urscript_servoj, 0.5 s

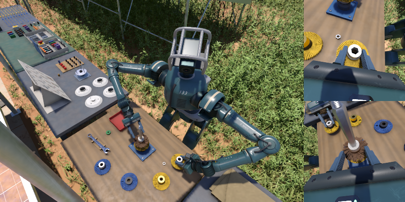R joints 103 50 -116 122 -72 24 -24, 402 -38 914, 13 75 -65, 98 -17 0, 58. L joints 80 89 -108 122 -49 45 -86, 313 235 830, 4 -77 -64, -100 -5 -1, 40. Torso joints 325. Base. Camera 748 479 1836, -47 -52 -72, -73 69 -2
servoj([1.7969, 0.8814, -2.0161, 2.1308, -1.2648, 0.4253, -0.4140]) # right
rq_move(120) # right
servoj([1.3893, 1.5550, -1.8880, 2.1215, -0.8535, 0.7902, -1.4987]) # left
rq_move(162) # left
set_torso([0.325])
set_base([0.000, 0.000, 0.0000])

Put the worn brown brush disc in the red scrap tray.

servoj([1.7840, 0.7462, -2.0640, 2.0754, -1.3815, 0.3340, -0.2785]) # right
servoj([1.3330, 1.5143, -1.9172, 2.0782, -0.8274, 0.7343, -1.5802]) # left
rq_move(185) # left
